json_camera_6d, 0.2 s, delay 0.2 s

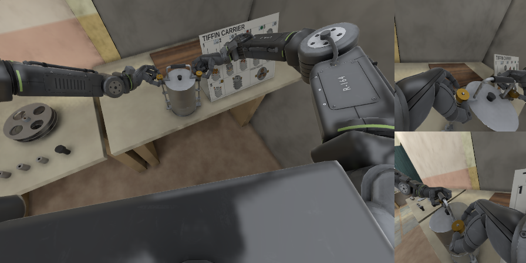R 2 -229 593, -54 82 19, -77 -57 29, 19, tips 14 18 91, 14 61 91, 6 37 62, -8 33 56, -18 33 50. L -145 -217 590, 83 10 56, 20 87 -45, 20, tips 14 -16 92, 14 -61 91, 5 -36 63, -8 -34 55, -18 -33 50. Base. Camera 617, 0 -46 -89
{"right": {"position": [0.002, -0.229, 0.593], "rotation": [-0.350, -0.013, -0.937, -0.767, -0.570, 0.295], "gripper": 0.019, "thumb": [0.014, 0.018, 0.091], "index": [0.014, 0.061, 0.091], "middle": [0.006, 0.037, 0.062], "ring": [-0.008, 0.033, 0.056], "little": [-0.018, 0.033, 0.050]}, "left": {"position": [-0.145, -0.217, 0.590], "rotation": [0.529, -0.483, -0.697, 0.198, 0.869, -0.453], "gripper": 0.020, "thumb": [0.014, -0.016, 0.092], "index": [0.014, -0.061, 0.091], "middle": [0.005, -0.036, 0.063], "ring": [-0.008, -0.034, 0.055], "little": [-0.018, -0.033, 0.050]}, "base": [0.000, 0.000, 0.000]}

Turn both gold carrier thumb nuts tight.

{"right": {"position": [0.002, -0.227, 0.592], "rotation": [-0.339, -0.006, -0.941, -0.783, -0.552, 0.285], "gripper": 0.013, "thumb": [0.014, 0.018, 0.090], "index": [0.015, 0.054, 0.091], "middle": [0.006, 0.037, 0.062], "ring": [-0.008, 0.033, 0.056], "little": [-0.018, 0.033, 0.049]}, "left": {"position": [-0.145, -0.217, 0.588], "rotation": [0.535, -0.484, -0.692, 0.215, 0.871, -0.443], "gripper": 0.015, "thumb": [0.015, -0.018, 0.091], "index": [0.015, -0.053, 0.091], "middle": [0.005, -0.037, 0.062], "ring": [-0.008, -0.034, 0.055], "little": [-0.018, -0.033, 0.050]}, "base": [0.000, 0.000, 0.000]}
